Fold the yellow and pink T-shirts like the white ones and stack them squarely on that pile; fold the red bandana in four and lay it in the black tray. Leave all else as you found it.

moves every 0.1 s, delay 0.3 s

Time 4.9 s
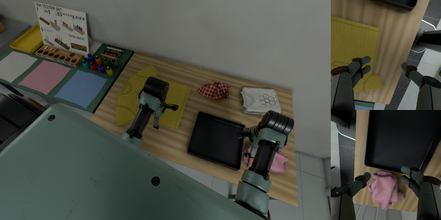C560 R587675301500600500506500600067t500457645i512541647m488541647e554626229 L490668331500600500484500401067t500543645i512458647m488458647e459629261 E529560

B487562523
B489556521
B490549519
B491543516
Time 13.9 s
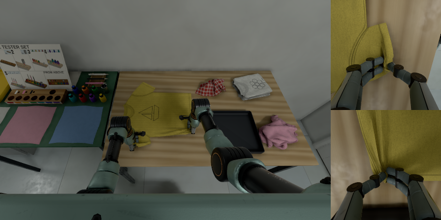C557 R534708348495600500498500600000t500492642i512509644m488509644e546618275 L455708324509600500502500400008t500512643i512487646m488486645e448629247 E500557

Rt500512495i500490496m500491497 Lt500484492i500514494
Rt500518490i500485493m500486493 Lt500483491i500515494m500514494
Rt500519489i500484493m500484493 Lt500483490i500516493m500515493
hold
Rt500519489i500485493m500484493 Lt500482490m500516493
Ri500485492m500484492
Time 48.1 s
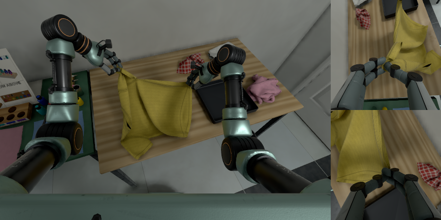C558 R526638372454585526512477597000t500497642i512499643m488507646e554615281 L447616371545586526512523403000t500505642i512493645m488493645e423607287 E500557

B529500501
B521500501
B511500500
hold
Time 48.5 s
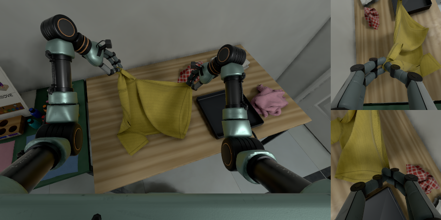C558 R526638371454585525512477597000t500497642i512499643m488507646e554615280 L447616371545586526512522403000t500505642i512493645m488493645e423607286 E500557

hold
hold
hold
hold
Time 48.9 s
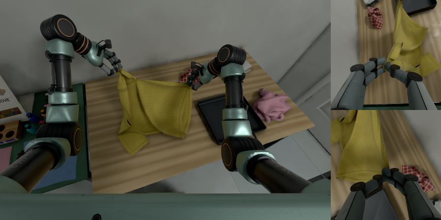C558 R526638371454585526512477597000t500497642i512499643m488507646e554615280 L447616370545586526512523403000t500505642i512493645m488493645e423607287 E500557

hold
hold
hold
hold
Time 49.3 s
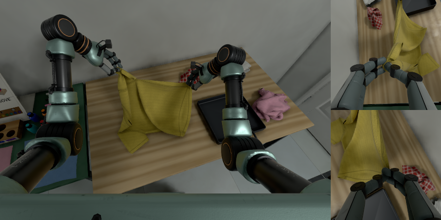C557 R526638372454585526512477597000t500497642i512499643m488507646e554615282 L447615371545585526512523403000t500505642i512493645m488493645e423607288 E500557

L500499498
hold
hold
hold
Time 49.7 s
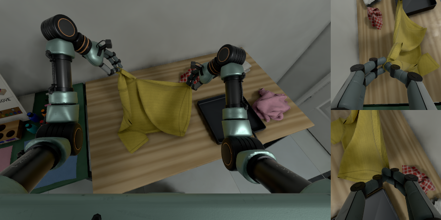C558 R526638372454585526512477597000t500497642i512499643m488507646e554615281 L447615371545585526512523403000t500505642i512493645m488493645e423607288 E500557

hold
hold
hold
hold
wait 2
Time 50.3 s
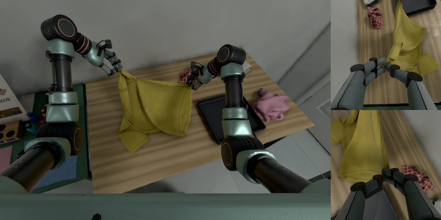C558 R526638372454585526512477597000t500498642i512499643m488507646e554615281 L447616371545585526512523403000t500505642i512493645m488493645e423607288 E500557

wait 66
R500502498 L500501499
R500508498e500508501 L500508499e501508501
R500516499e500516502 L500516498e501517501
R500523499e500521502 L500523498e501522501
R500525500e500522501 L500525499e501522500
R501525499e501522500 L501525499e501522500
R501521498e501521501 L501522499e501521501
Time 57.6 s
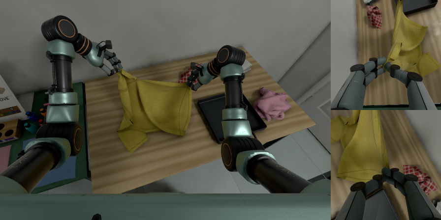C557 R526639372454585526512477597000t500498642i512499643m488507646e554615281 L447616371545586526512523403000t500505642i512493645m488493645e423607288 E500557

R501520498e500520501 L501520499e501520501
R500519499e500519502 L500519499e500519502
R500519499e500519502 L500519498e500520502
R500518499e500519502 L500518498e500519502
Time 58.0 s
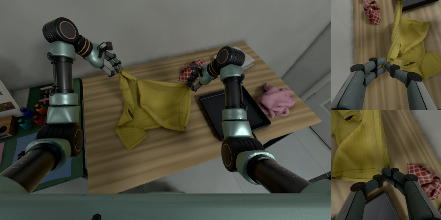C558 R526640372454585526512477597000t500498642i512499643m488507646e554615281 L447617371545585526512523403000t500505642i512493645m488493645e423607287 E500557

R500514499e500519503 L500514499e500518503
R500507499e500512504 L500507499e500511504
hold
hold
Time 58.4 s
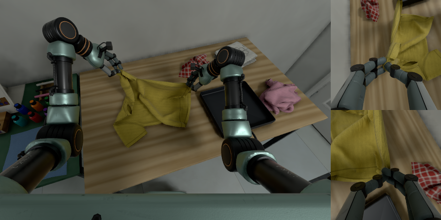C558 R526640372454585526512477597000t500498642i512499643m488507646e554615281 L447617371545585526512523403000t500505642i512493645m488493645e423607287 E500557

hold
hold
hold
hold
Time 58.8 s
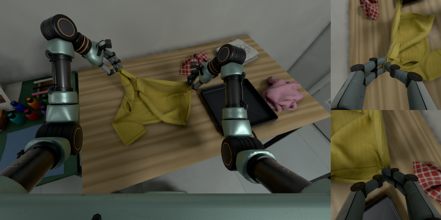C558 R526638372454585526512477597000t500498642i512499643m488507646e554615281 L447615371545585526512523403000t500505642i512493645m488493645e423607288 E500557

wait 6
R499502503501500499500 L499504506503499503500
R498506507502501497500 L497510513505498506500
R498508509502501497500 L497513516506497507500
R498507509502501497500 L496513516506497508500
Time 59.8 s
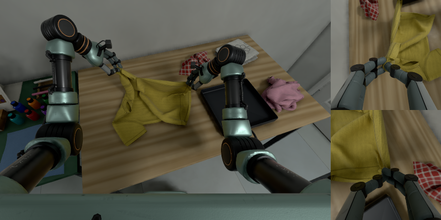C558 R526638372454585526512477597000t500498642i512499643m488507646e554615281 L447616371545585526512523403000t500505642i512493645m488493645e423607288 E500557

R497506509503501497500 L497513515507497507500
R497506509503501497500 L497513515506497507500
R498507508502501497500 L496514515506497507500
R499506508502501497500 L497513516506498506500
